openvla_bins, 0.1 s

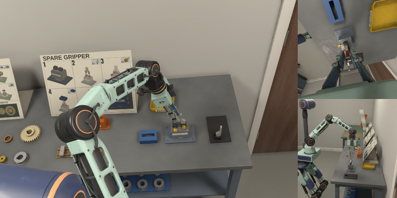R 107 68 1256, 40 59 70, -1 -76 65, 22. Camera 2002, -10 -65 -75

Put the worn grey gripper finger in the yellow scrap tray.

128 128 128 128 128 128 0
